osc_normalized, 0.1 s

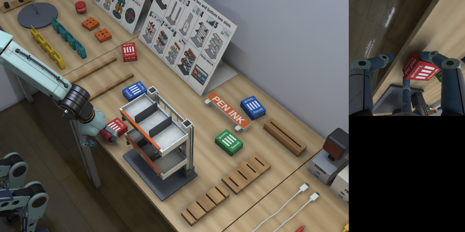R 376 -377 878, 24 2 -97, 97 5 24, 62, tips 0 -38 146, 35 19 146, -35 19 146. Base. Camera 44 -1197 2062, 39 48 -79, 77 -64 -1

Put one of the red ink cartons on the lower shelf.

[0.014, -0.003, 0.009, 0.007, -0.102, 0.000, 0.16, 0.000, 0.000, 0.000, 0.000, 0.000, 0.000, 0.000, 0.000, 0.000, 0.000, 0.000, 0.000]
